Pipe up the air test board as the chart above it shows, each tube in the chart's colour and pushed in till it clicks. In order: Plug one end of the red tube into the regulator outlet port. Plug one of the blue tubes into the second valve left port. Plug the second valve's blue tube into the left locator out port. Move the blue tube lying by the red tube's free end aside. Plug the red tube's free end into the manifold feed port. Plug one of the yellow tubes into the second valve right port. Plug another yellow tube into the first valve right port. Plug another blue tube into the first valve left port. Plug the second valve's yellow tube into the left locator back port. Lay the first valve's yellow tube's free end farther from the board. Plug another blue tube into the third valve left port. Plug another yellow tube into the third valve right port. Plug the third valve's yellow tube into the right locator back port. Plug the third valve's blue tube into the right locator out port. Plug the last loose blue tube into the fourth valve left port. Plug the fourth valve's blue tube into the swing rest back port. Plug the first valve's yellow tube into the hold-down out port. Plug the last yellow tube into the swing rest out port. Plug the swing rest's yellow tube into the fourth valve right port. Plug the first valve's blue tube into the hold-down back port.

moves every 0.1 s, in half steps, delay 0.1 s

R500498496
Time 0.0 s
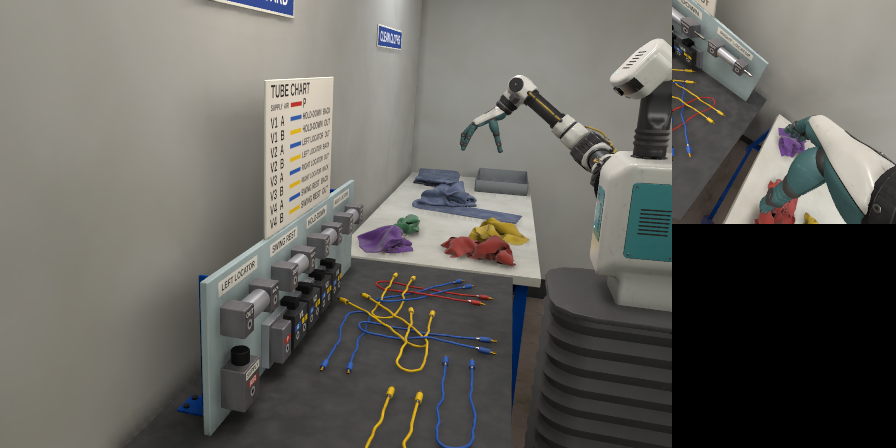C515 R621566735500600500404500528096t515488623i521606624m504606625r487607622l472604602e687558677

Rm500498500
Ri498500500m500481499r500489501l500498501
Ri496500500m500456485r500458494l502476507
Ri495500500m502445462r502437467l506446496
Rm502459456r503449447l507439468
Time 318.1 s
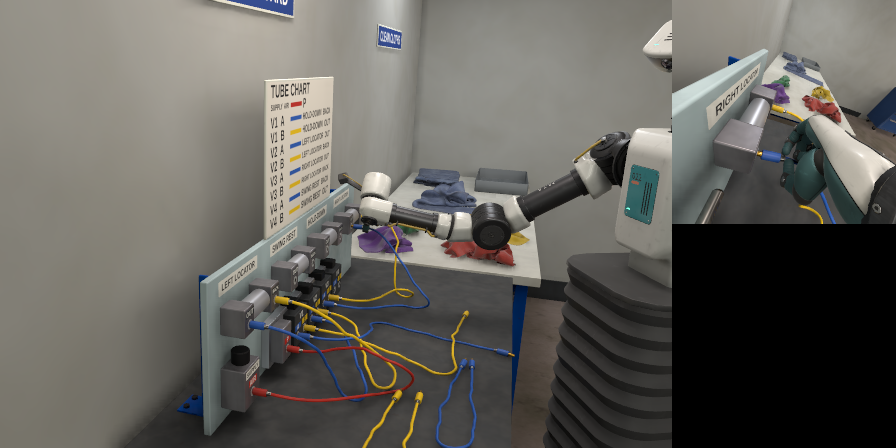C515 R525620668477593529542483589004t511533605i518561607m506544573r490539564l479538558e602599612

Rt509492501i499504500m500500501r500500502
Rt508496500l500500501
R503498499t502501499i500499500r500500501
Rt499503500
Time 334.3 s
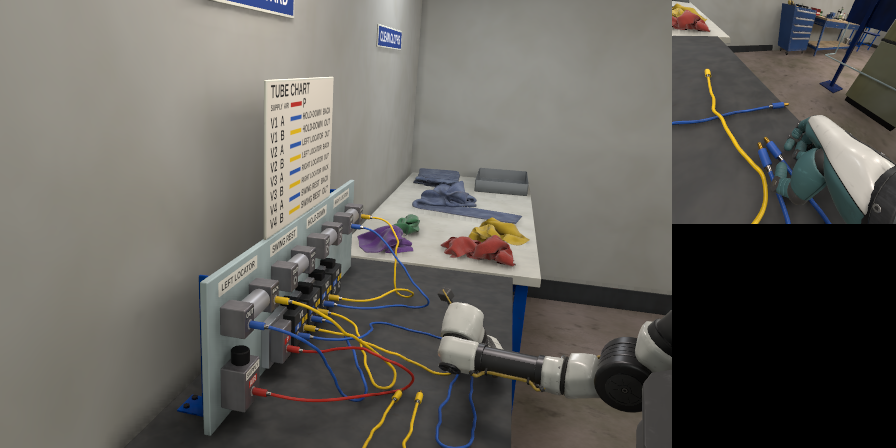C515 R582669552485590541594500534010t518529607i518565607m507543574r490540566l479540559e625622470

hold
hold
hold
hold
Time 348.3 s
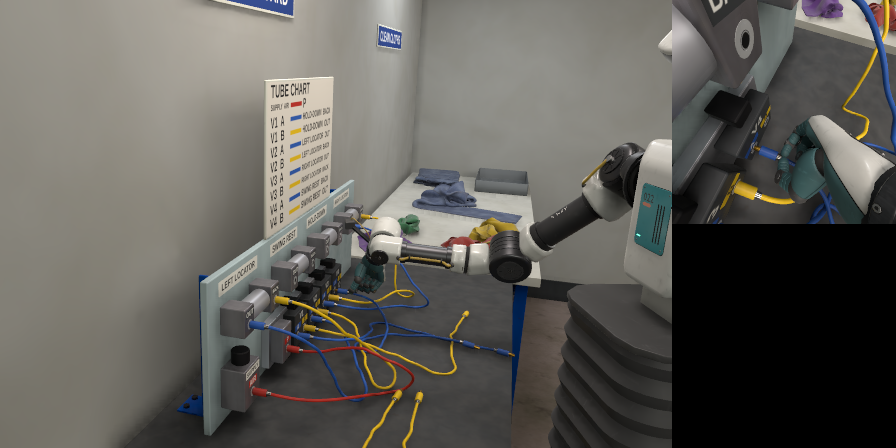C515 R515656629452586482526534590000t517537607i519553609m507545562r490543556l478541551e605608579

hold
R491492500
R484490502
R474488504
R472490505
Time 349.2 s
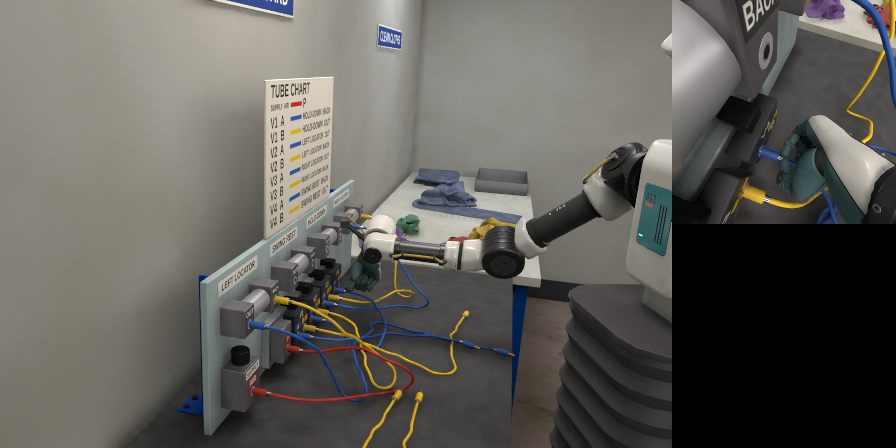C515 R512655630452586482527534590000t514537607i519554609m507545562r490543556l478541551e599605577

R477500503
R479500503
R487498501
R496496498
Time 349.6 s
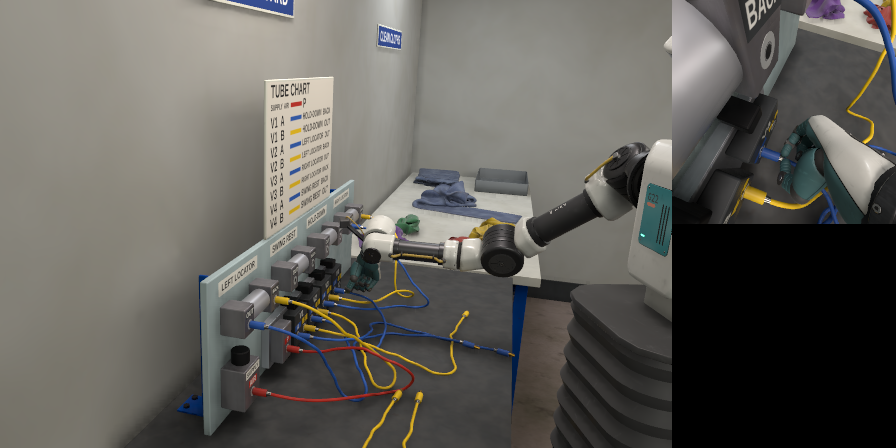C515 R512656630452586482526534590000t513537607i519554609m507545562r490543556l478541551e599604577

R504496495
R510496493
R510496492
hold
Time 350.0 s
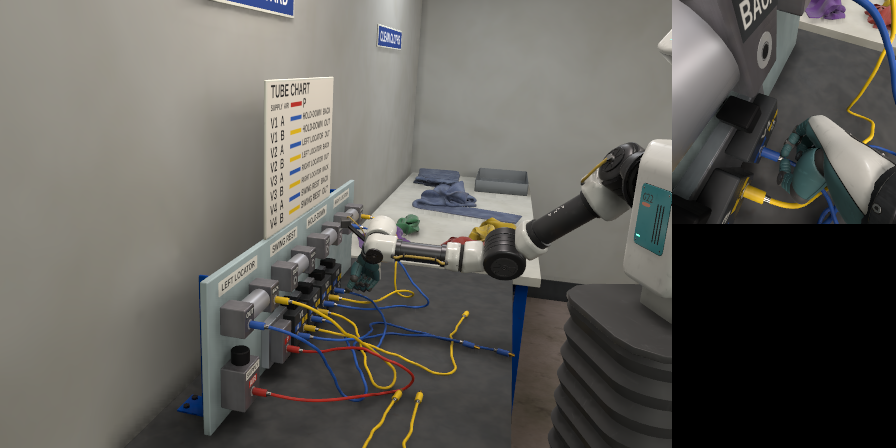C515 R512656630451585482526534590000t515537608i519553609m507545562r490543556l478541551e603607578

R507494494t506525482i506477481
Rt506527479i506475478
hold
hold
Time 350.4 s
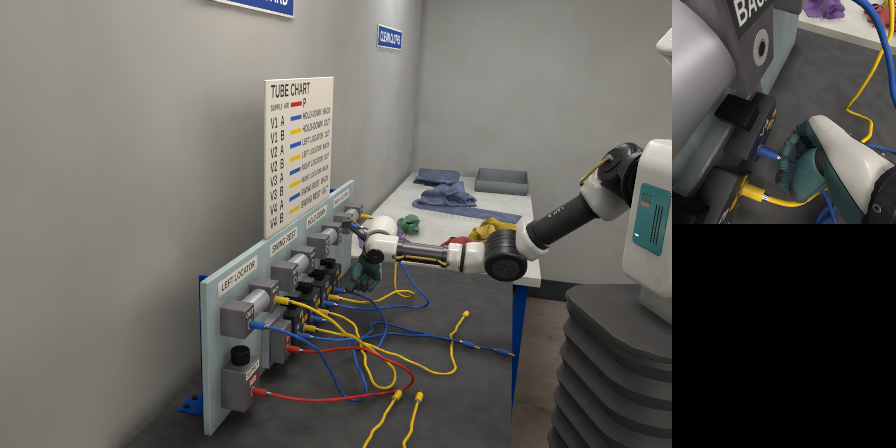C515 R513655629451585482526534590000t516537608i519553609m507545562r490543556l478541551e603607578

R505496498t505525482i506478481m500499501
R503496497t503514490i503490490m500499505r500498504l501498502
R503496499t502498497i500505497m500499507r500497508l501497505
Rt501492500i499511499m499499510r500498506l501498508
R503494499t501490501i499512500
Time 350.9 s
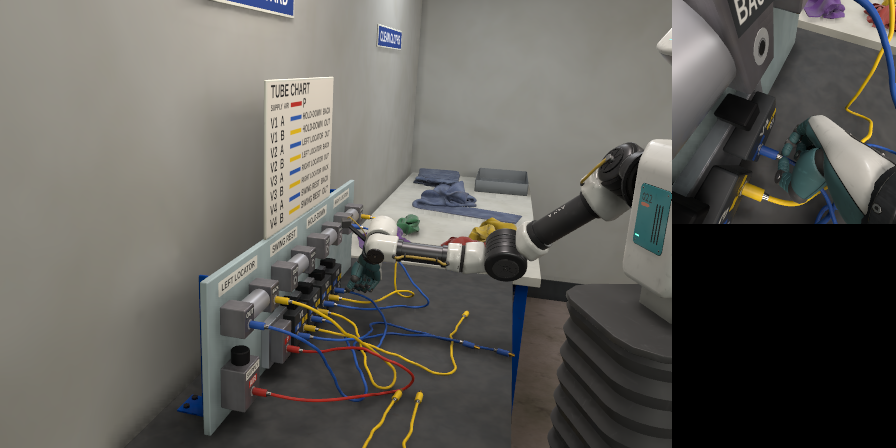C515 R513655629451586482526534590004t518533607i518560607m506543571r490540563l479539557e603607578

Rt500492501i499508501m500500505r500500502l500501503
R501494498t500498499m500500502r500500502l500500501
R503490499i500499500r500500502
R508482497500498500500i500499500r500500502
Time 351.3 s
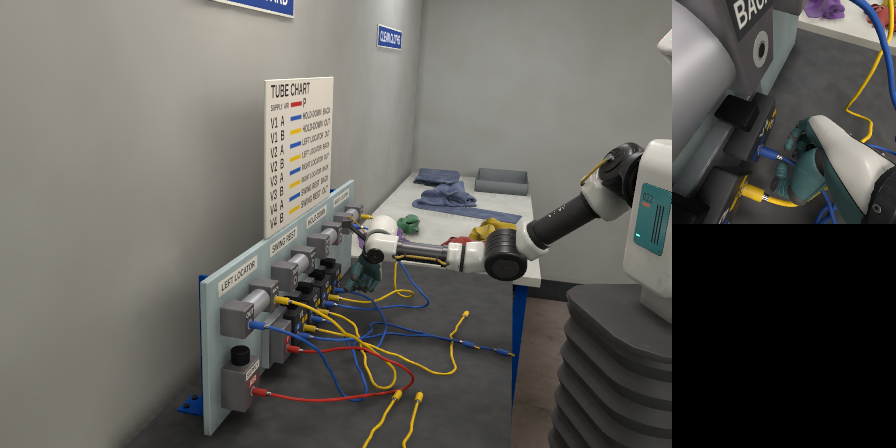C515 R513655629451586482526534590010t518529606i518565608m506543574r490540565l478539559e603607578

R515470496500496500500
R522450490499486497500
R527434484496472494500
R527440475496454494500
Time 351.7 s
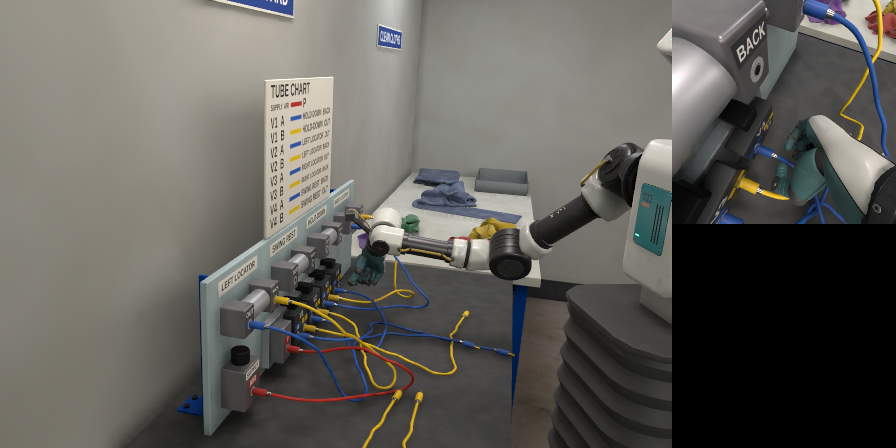C515 R516647628455586477518534592010t518529606i518565608m506543574r490540566l478539559e608607583

R524460467495442491500
R522480462495434491500
R521488463496432494500
R523494464497432497500
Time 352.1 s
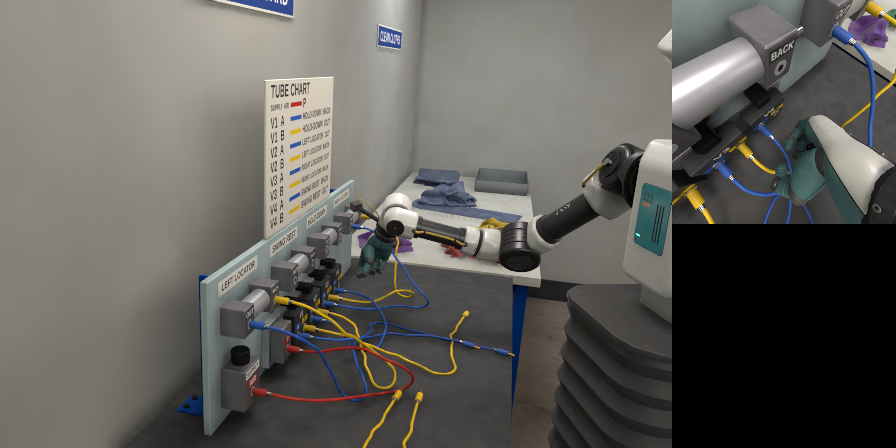C515 R522642620476587458475537590010t518529606i518565608m506543574r490540566l478539559e616605592

R525496465497434497500
R527496464496434498500
R532498464495434498500
R537498462494434499500
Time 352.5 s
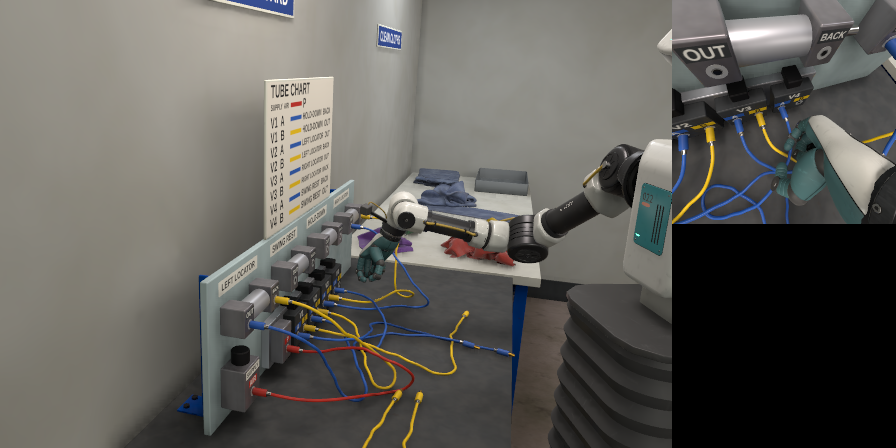C515 R528642612499586450439540569010t518529606i518565608m506543574r490540566l478539559e622601598

R541502464496434500500
R544504465495432502500
R546506466494434504500
R546506466493434506500
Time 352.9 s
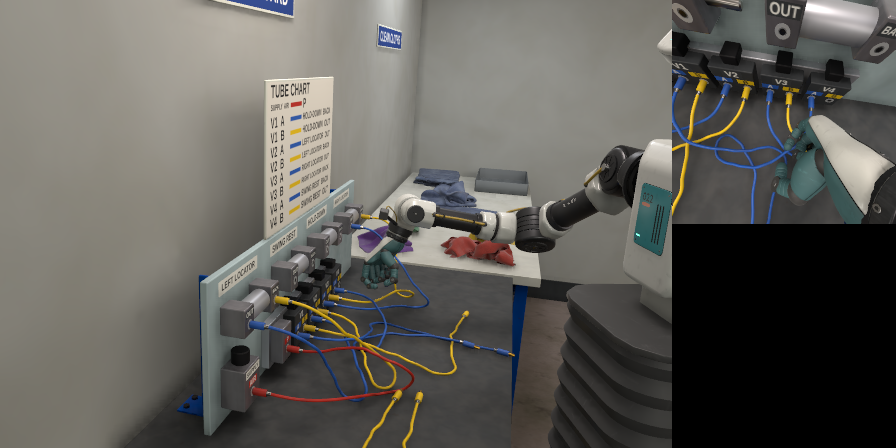C515 R536644607518585451417540538010t518529606i518565608m506543574r490540566l478539559e628596603

R548510467492434507500
R552510469491434509500
R554510468489436510500
R556510468488436512500
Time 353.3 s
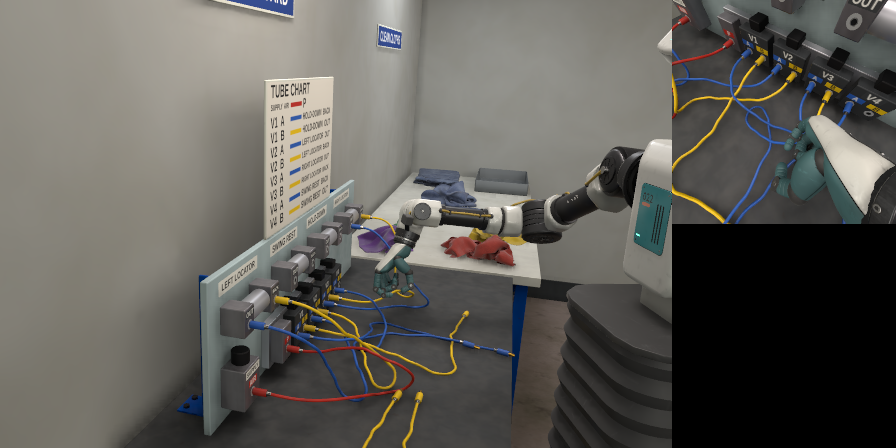C515 R547646601534584458407536495010t518529606i518565608m506543574r490540566l478539559e632592607

R559510467489436515500
R561508468489436515500
R563508467488436517500
R562508469486438516500
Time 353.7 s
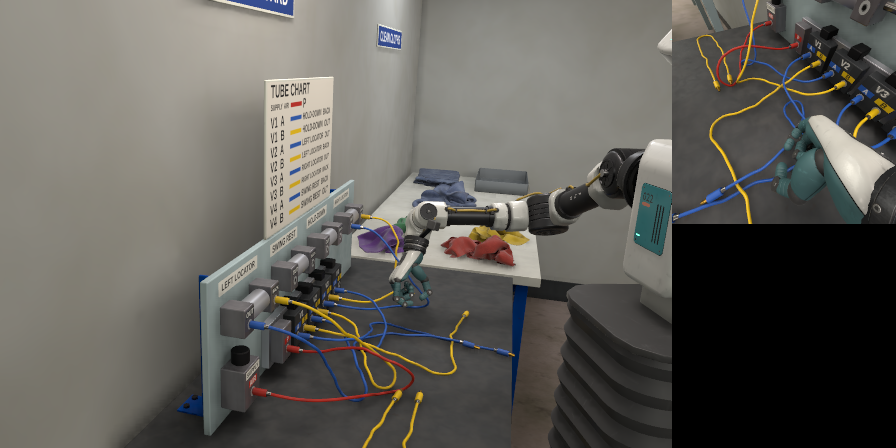C515 R559649595542585468415524453010t518529606i518565608m506543574r490540566l478539559e636589610

R567508469485438518500
R566510471485438519500
R567516473485440519500
R556528477488452517500
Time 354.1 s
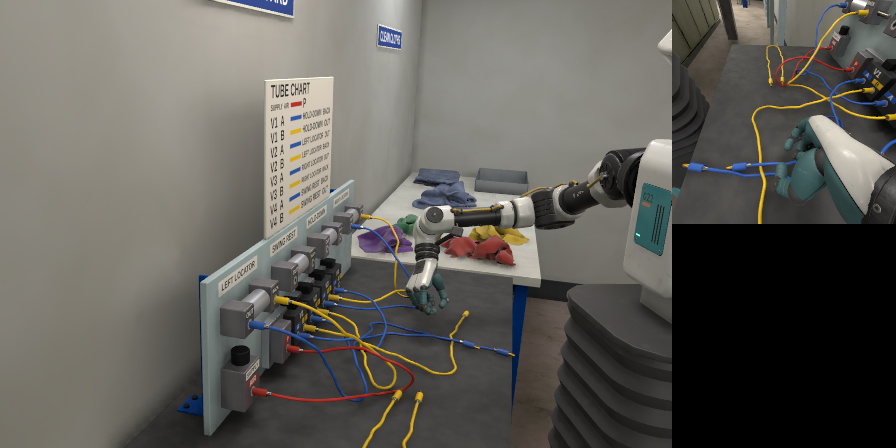C515 R573652589541588479444506417010t518529606i518565608m506543574r490540566l478539559e640586612

R542534484489466515500
R525530489491482509500
R511520496
hold
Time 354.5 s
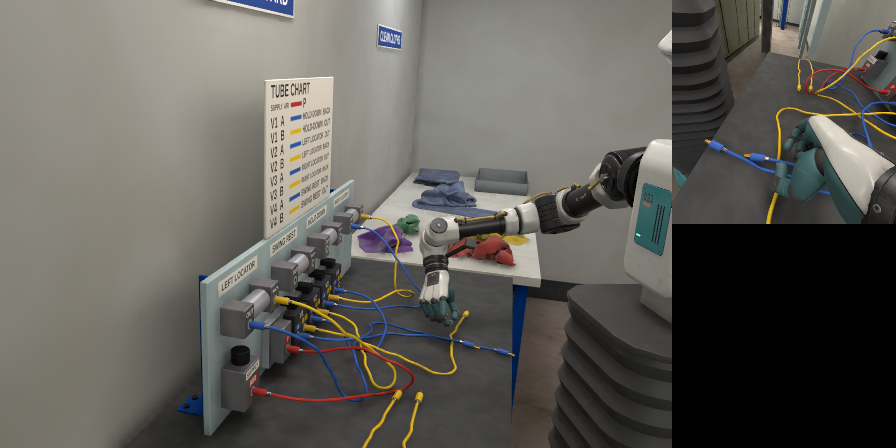C515 R578658588539590479454499411010t518529606i518565608m506543574r490540566l478539559e642590610

R501500498
hold
hold
R506510487502488501500
R513524475502476501500
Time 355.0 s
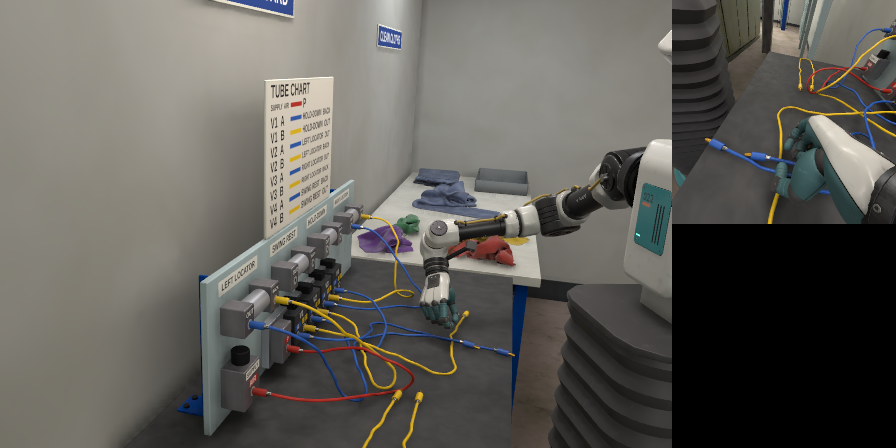C515 R578659587539590480456500410010t518529606i518565608m506543574r490540566l478539559e642591609

R515540467502472501500
R512544473502474501500
R508538482501482498500
R505524489
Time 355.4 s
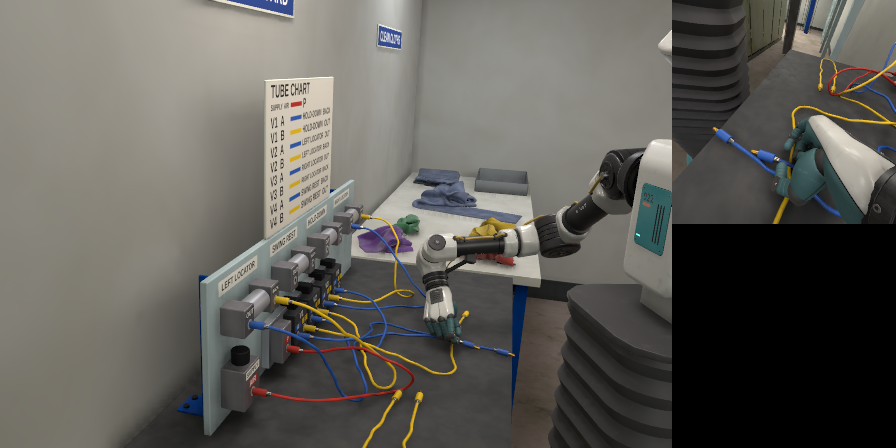C515 R581668582542590488472500404010t518529606i518565608m506543574r490540566l478539559e640603601

R502510496
hold
R502498505
R504498511
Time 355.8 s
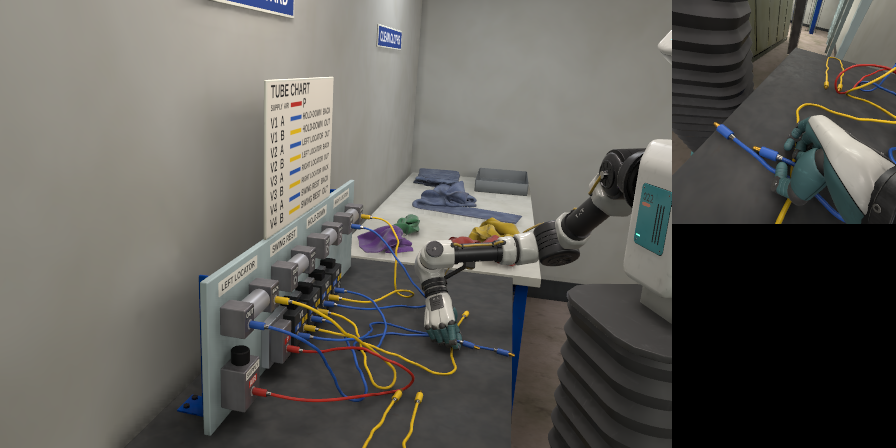C515 R581669583543590488473500404010t518529606i518565608m506543574r490540566l478539559e639605599

R505498513
R505496513
R503494508
R501492503
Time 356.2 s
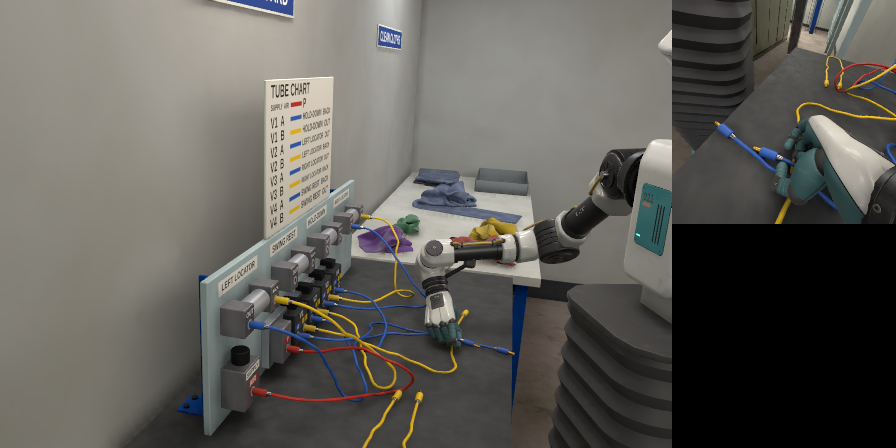C515 R582669585543590488473500404010t518530606i518565608m506543574r490540566l478539559e640603601

R499492493
R498492486
R498498486
R499504493
